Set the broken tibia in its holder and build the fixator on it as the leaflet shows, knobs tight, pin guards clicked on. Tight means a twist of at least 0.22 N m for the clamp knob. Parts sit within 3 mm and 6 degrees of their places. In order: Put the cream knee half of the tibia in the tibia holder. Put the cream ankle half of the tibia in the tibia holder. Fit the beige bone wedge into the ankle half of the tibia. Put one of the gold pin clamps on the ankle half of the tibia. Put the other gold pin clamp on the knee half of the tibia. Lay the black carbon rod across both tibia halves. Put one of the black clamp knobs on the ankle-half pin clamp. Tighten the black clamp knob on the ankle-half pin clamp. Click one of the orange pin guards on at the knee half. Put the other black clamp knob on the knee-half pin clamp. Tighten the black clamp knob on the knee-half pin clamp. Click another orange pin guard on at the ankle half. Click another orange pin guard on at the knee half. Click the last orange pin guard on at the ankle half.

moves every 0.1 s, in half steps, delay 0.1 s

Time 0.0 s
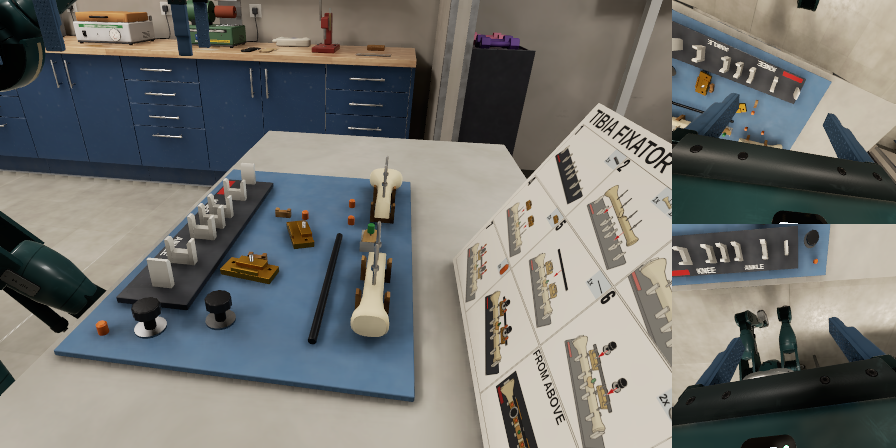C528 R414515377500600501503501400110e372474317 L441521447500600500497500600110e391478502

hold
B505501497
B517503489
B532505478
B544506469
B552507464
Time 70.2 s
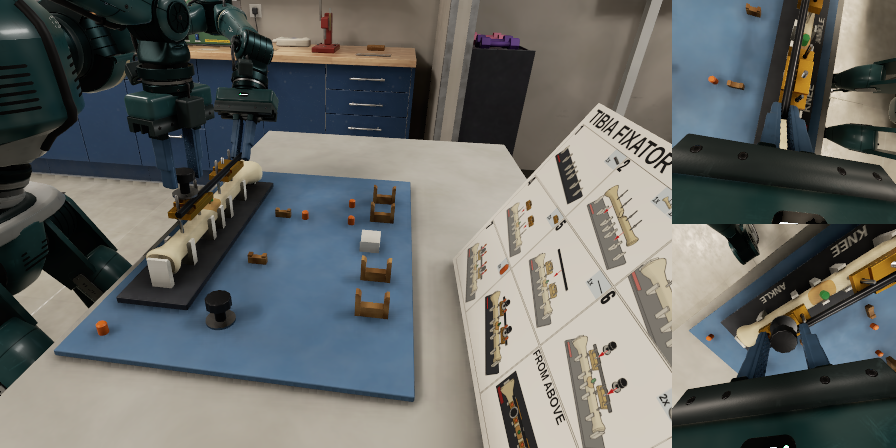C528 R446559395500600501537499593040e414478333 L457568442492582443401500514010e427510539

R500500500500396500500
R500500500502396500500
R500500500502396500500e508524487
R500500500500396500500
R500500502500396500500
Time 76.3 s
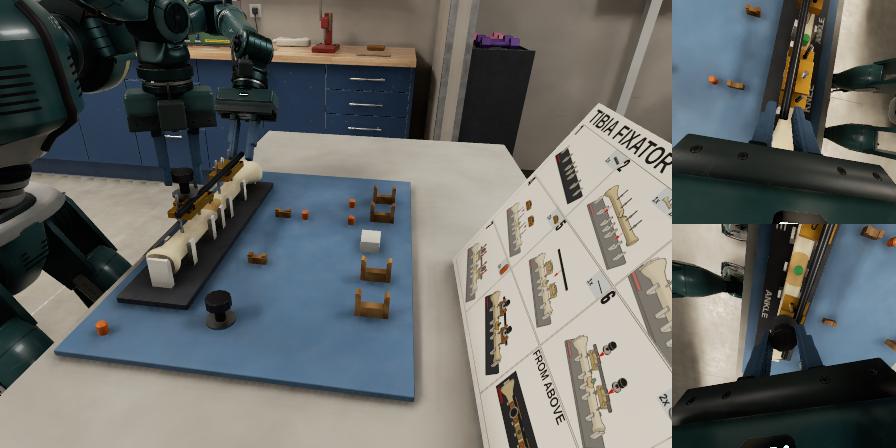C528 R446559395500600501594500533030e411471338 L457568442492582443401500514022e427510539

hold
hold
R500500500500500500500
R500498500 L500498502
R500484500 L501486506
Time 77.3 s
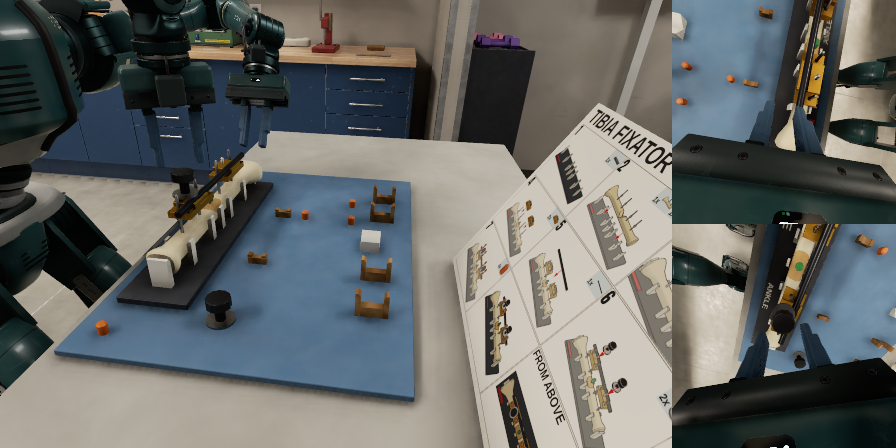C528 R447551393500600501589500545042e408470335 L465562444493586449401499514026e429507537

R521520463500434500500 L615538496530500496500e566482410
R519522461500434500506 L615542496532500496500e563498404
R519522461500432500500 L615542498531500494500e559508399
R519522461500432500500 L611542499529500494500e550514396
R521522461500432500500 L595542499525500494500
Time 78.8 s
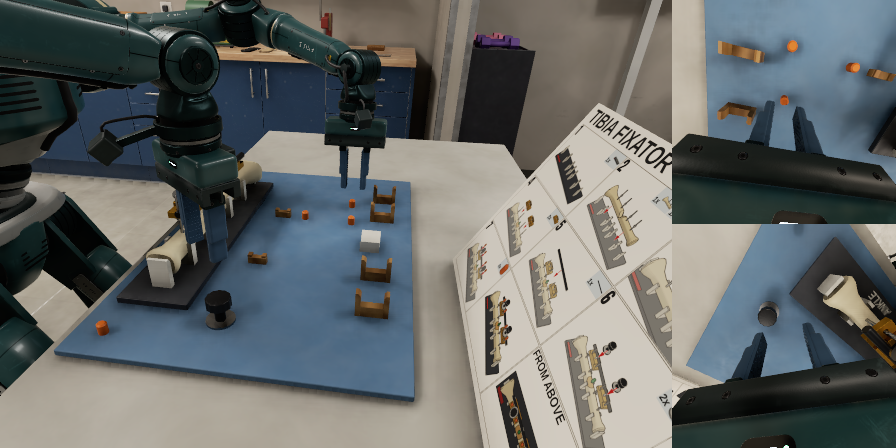C528 R463568361500600501426499568048e409496312 L511582442499599490401500514026e453511492

R513524474500452500500
R510526483500468500500
R507524489500482498500
R501514496
R500506500500498500500
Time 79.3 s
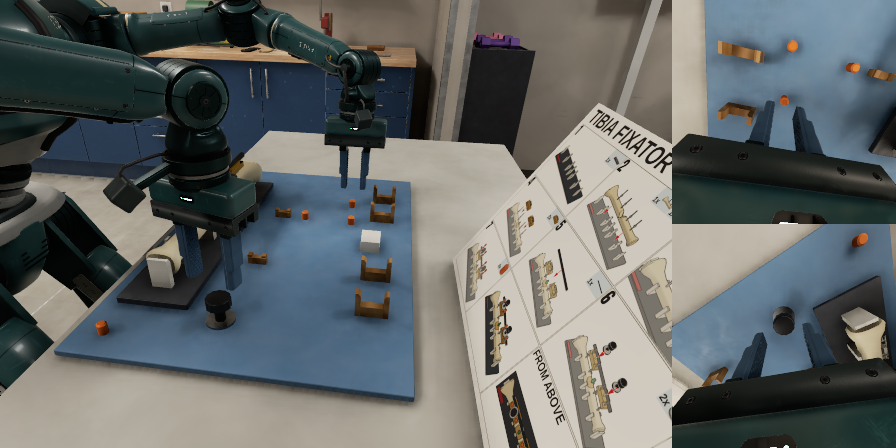C528 R466575356500600501408500540048e409502310 L511582442499599490401500514026e453511492

R500502500
R500500500
R500500500 L500502500
R500512502 L500510498
R502524502 L500522498
R502536500e509508505 L500532498
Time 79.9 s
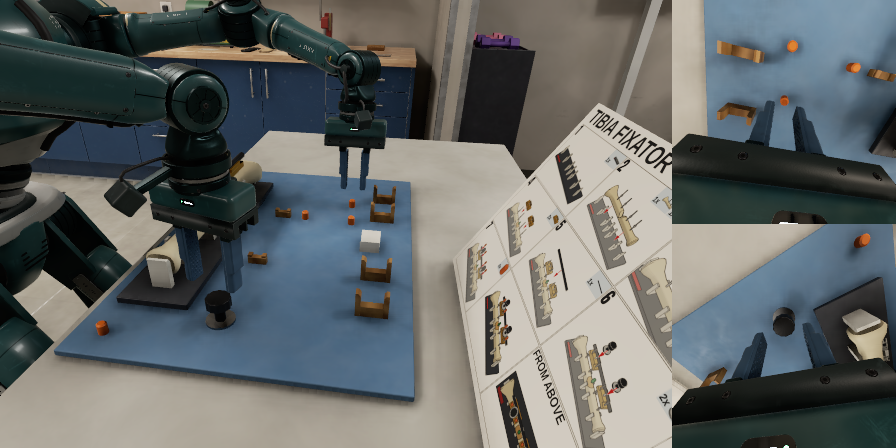C528 R466576356500600501408500540048e409502310 L511583442499599490401500514026e453511492

R500540500 L500536498
R500534502 L500528498
R500524500 L498520498
L500510498
L500504500
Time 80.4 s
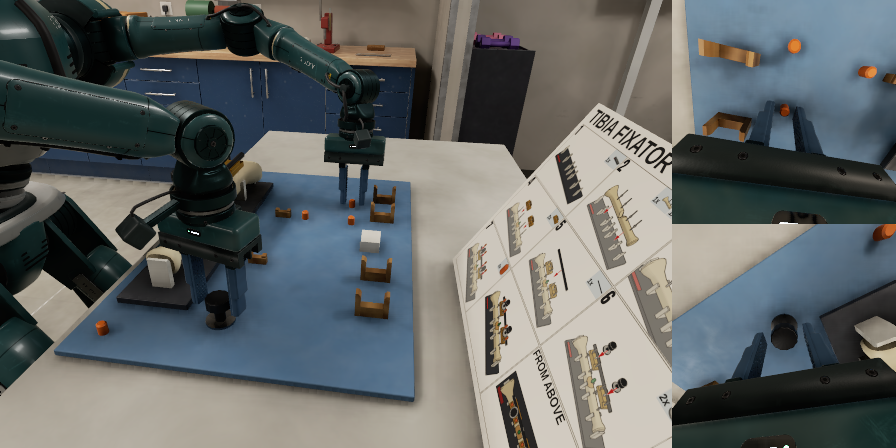C528 R466585356500600501408500540048e411505311 L511590441499599490401500514026e454515491

R500500500
R500500500500498500470 L500500500500500500474
L500500500
hold
hold
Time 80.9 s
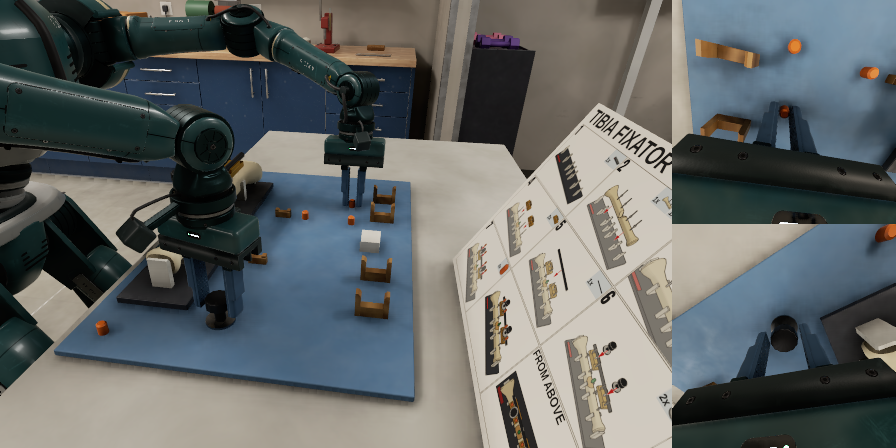C528 R466585356500600501408500539036e411506311 L511591441499599490401500514012e454516491

hold
hold
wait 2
R500484500
R499462504500498500500
R496436515500492500500
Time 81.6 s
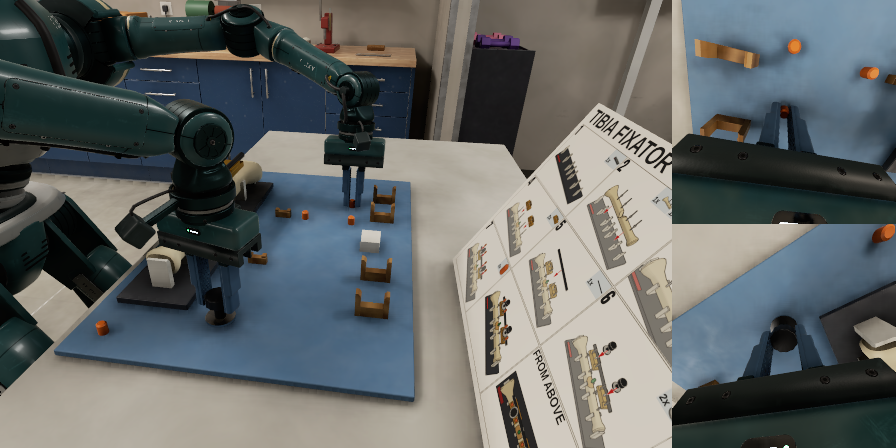C528 R466583356500600501408500539030e411505311 L511591441499599490401500514011e454516491

R494420529500482500500
R490418556500464500500
R485426579500446500500e519460536
R481440596500436500500
R480450606500432500500
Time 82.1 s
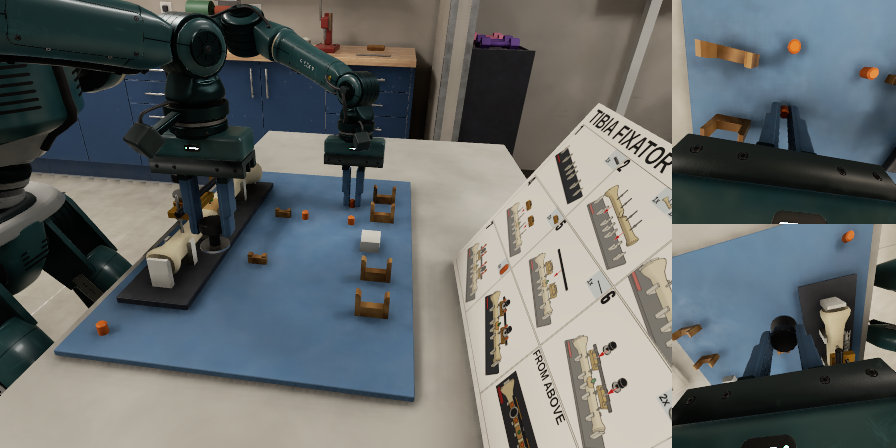C528 R463563370501600501400501507030e412496315 L511591441499599490401500514011e454516491

R479456608500428500500
R479458608500428502500
R478458606500430502500e534480568
R478458606502430500500e530480573
R478456606502428500500e529484577
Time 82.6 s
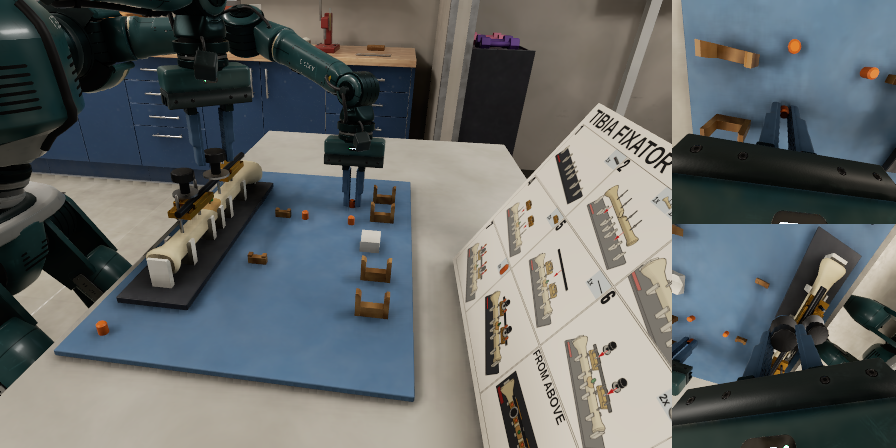C528 R457550400500600500418500442030e422490332 L511591441499599490401500514011e454516491

R478460606500430500500e527488581
R480474602500434500500e525496581
R482492591500438500500e523506576
R487522568502454500500e520516556
R490548546502470500500
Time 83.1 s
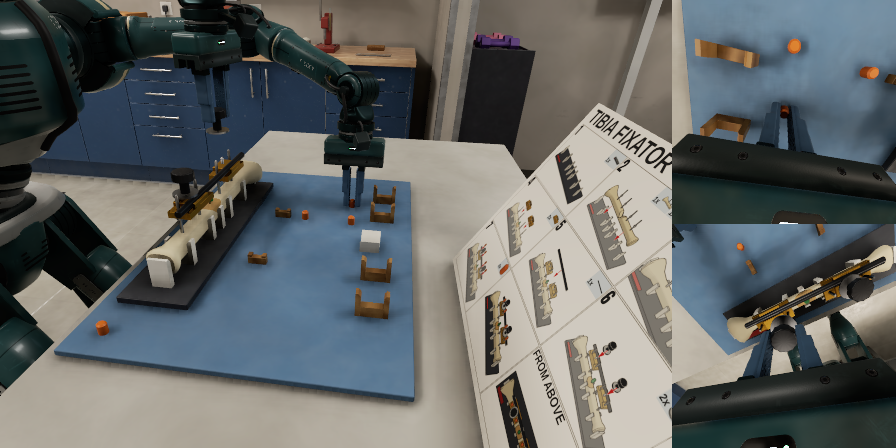C528 R452544427500600500468500405030e429488354 L511591441499599490401500514011e454516491

R495552523502484500500
R499540506
R500520500
hold
hold
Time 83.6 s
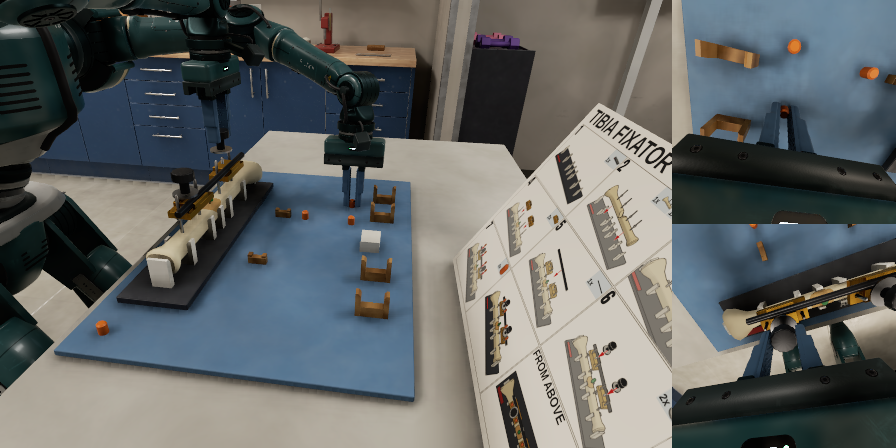C528 R451554431500600501477501403030e432493358 L511591441499599490401500514011e454516491

R502508500501500506500
R504516499501500510500
R502518500
R500514500500500500500
R498508500499500494500
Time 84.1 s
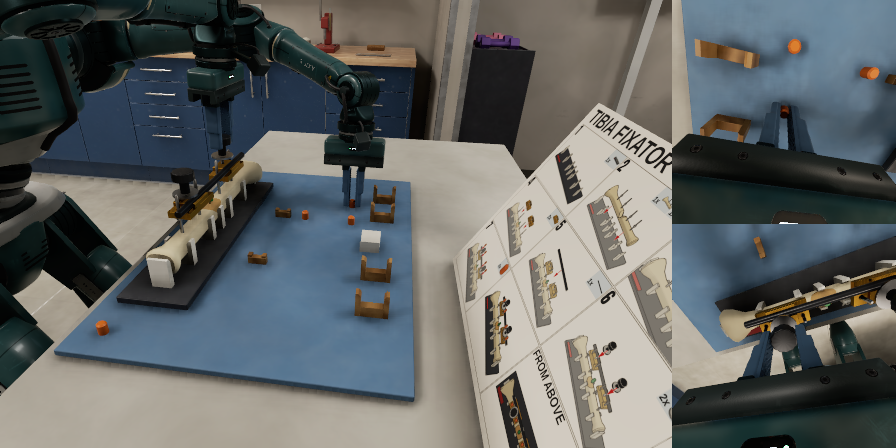C528 R451557431495600502477500403030e433496358 L511591441499599490401500514011e454516491

R496504501499500492500
R496502501499500494500
hold
hold
R502498500500522500500
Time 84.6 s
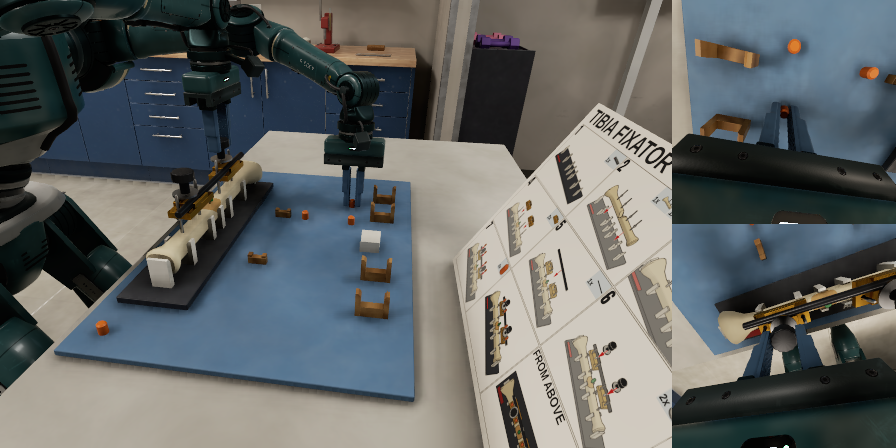C528 R451558431500600501477501403030e433495358 L511591441499599490401500514011e454516491

R502498500500548500500
R500498500500574500500e491476505
R500498500500596500500
R500500500500604500500
R500500500500606500500
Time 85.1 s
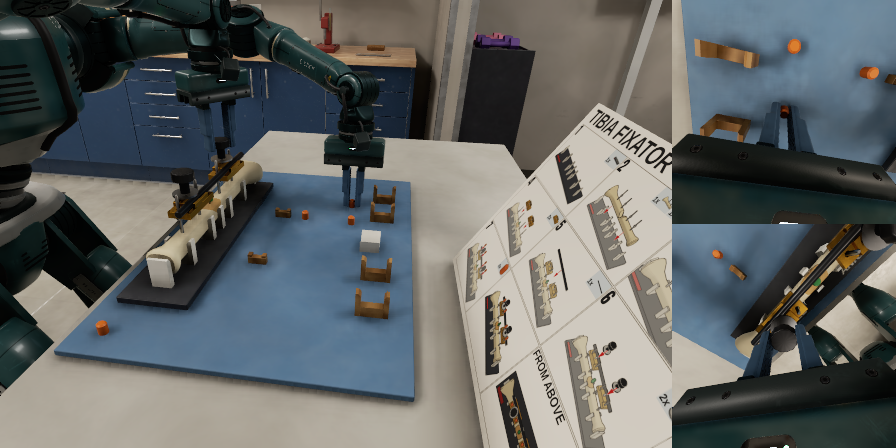C528 R451558431499600501418500443030e431490360 L511591441499599490401500514011e454516491

R500498500500606498500
R500498500500606498500e486470512
R500498500500604500500
R502498500500604500500
R502498500500606500500e482468517
